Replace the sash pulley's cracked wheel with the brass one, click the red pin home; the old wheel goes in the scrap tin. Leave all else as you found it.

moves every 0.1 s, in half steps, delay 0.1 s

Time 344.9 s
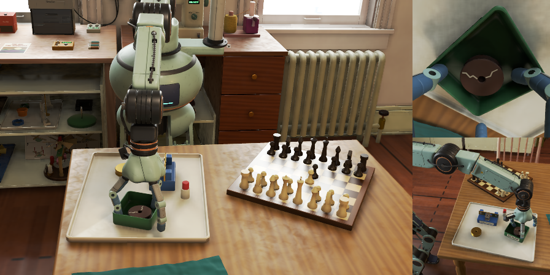C526 R472668496500599490599502515100t500446646i541527647m438536647e468581585

R500500500i497496500
Ri499500500
Ri501502500
Ri502502500
Ri501501500
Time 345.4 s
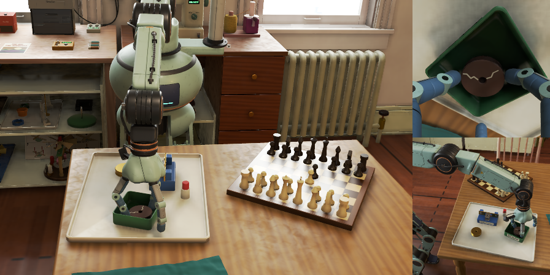C526 R472669496500599490599502515085t500463647i536521647m438536647e468581585

hold
R500496500t500493500i501500500m504498500
R500482502m509495500
R496468509m509495500
R487464536502502499500m509495500
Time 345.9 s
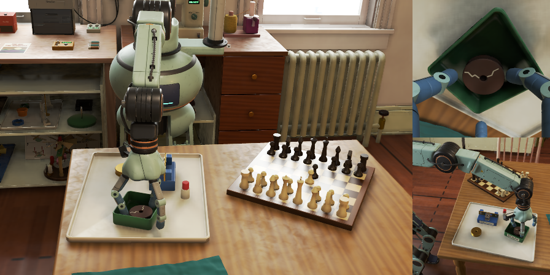C526 R472665497500599490599502515084t500457646i537522647m445532647e468575585

R476470566504504499500t500499500m509494500
R469482587504504499500m510494500
R467494597506504501500m510494500
R466502599508506502500m501500500
R466502601508506500500t500504500i495497499m503499500
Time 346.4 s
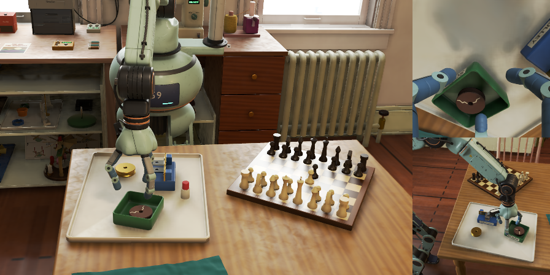C526 R466661516500600492599501512076t500456646i538522647m457525647e465550591

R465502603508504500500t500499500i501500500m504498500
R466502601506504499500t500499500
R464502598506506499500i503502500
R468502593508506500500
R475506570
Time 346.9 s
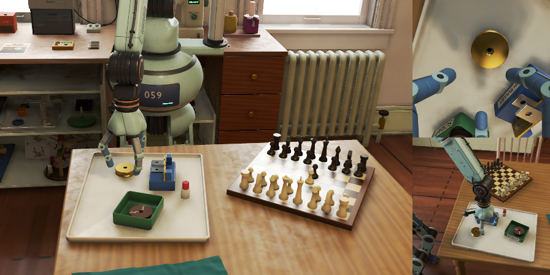C526 R456661543500600497600500506073t500456646i538522647m461523647e461533600

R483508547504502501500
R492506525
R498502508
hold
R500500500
